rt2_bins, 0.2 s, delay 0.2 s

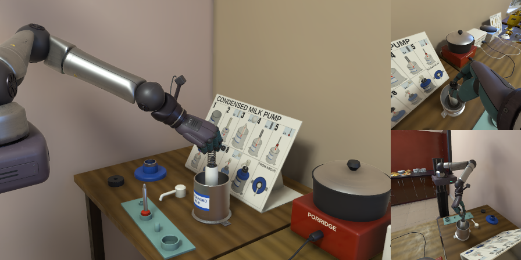R 613 2 219, 52 24 -82, 42 -91 0, 10, tips 15 28 124, 15 62 126, 6 45 63, -10 43 56, -22 42 51. Base. Camera -54 -857 644, 55 77 -33, 81 -58 0

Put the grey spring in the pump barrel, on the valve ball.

0 128 128 120 128 128 128 255 128 128 128 128 128 128 128 128 128 128 128 128 128 128 128 128 128 128
